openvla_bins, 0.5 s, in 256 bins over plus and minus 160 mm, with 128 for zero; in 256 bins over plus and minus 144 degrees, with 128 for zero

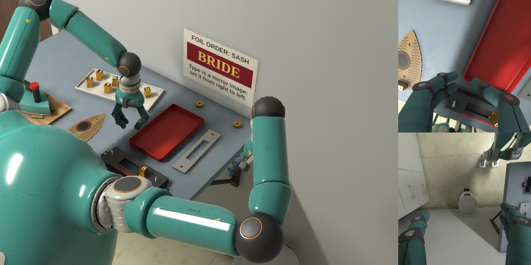R 145 127 1313, -3 73 68, -80 -43 42, 126, tips 0 -75 146, 12 74 147, -12 74 147. L -218 -28 1667, -7 72 69, 96 24 -16, 24, tips 0 21 145, 12 -20 147, -12 -20 146. Base. Camera 1207, 3 -73 -68

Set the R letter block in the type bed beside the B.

128 128 128 128 128 128 255 128 128 128 128 128 128 128 128 128 109 84 175 130 92 94 48 128 128 128 128 128 128 128 128 128 128 128 128
